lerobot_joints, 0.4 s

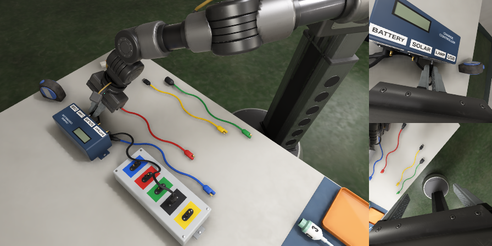R joints 147 -8 -133 101 -28 47 -157, 457 4 337, 0 0 -100, 0 -100 0, 110. L joints 87 8 -121 50 -37 -7 0, 787 161 43, 56 -5 -82, 53 -74 41, 8. Torso joints 778. Camera 648 705 660, -16 -58 -80, -98 22 3
{"right_j1.pos": 147.1, "right_j2.pos": -7.8, "right_j3.pos": -133.0, "right_j4.pos": 100.5, "right_j5.pos": -28.1, "right_j6.pos": 47.4, "right_j7.pos": -156.9, "right_grip.pos": 100, "left_j1.pos": 86.7, "left_j2.pos": 8.5, "left_j3.pos": -121.4, "left_j4.pos": 50.3, "left_j5.pos": -37.3, "left_j6.pos": -6.8, "left_j7.pos": 0.2, "left_grip.pos": 8, "t1.pos": 777.6}

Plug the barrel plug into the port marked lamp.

{"right_j1.pos": 146.8, "right_j2.pos": -8.1, "right_j3.pos": -133.3, "right_j4.pos": 99.9, "right_j5.pos": -28.1, "right_j6.pos": 47.7, "right_j7.pos": -157.2, "right_grip.pos": 100, "left_j1.pos": 85.4, "left_j2.pos": 6.9, "left_j3.pos": -122.1, "left_j4.pos": 43.1, "left_j5.pos": -36.4, "left_j6.pos": -2.4, "left_j7.pos": -2.5, "left_grip.pos": 0, "t1.pos": 777.6}
